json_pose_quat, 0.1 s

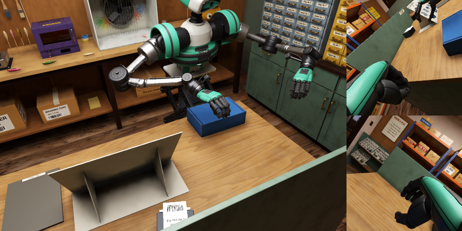R 526 -189 956, 58 11 -81, 79 16 59, 37, tips 15 21 124, 21 73 125, 5 72 125, -12 73 121, -27 75 109. L 583 198 940, 13 -26 -96, -40 87 -29, 0, tips 14 -42 123, 21 -51 125, 4 -50 124, -13 -51 122, -28 -53 109. Base. Camera 1184 -782 1584, -72 38 -58, 51 86 -6
{"right": {"position": [0.526, -0.189, 0.956], "rotation": [0.198, 0.604, 0.735, 0.236], "gripper": 0.037, "thumb": [0.015, 0.021, 0.124], "index": [0.021, 0.073, 0.125], "middle": [0.005, 0.072, 0.125], "ring": [-0.012, 0.073, 0.121], "little": [-0.027, 0.075, 0.109]}, "left": {"position": [0.583, 0.198, 0.940], "rotation": [0.035, -0.211, 0.967, -0.140], "gripper": 0.000, "thumb": [0.014, -0.042, 0.123], "index": [0.021, -0.051, 0.125], "middle": [0.004, -0.050, 0.124], "ring": [-0.013, -0.051, 0.122], "little": [-0.028, -0.053, 0.109]}, "base": [0.000, 0.000, 0.000]}

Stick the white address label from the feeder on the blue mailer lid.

{"right": {"position": [0.525, -0.190, 0.956], "index": [0.021, 0.073, 0.126], "middle": [0.004, 0.072, 0.125], "ring": [-0.012, 0.074, 0.121], "little": [-0.027, 0.076, 0.109]}, "left": {"thumb": [0.015, -0.045, 0.122], "index": [0.021, -0.048, 0.124]}, "base": [0.009, 0.003, 0.006]}
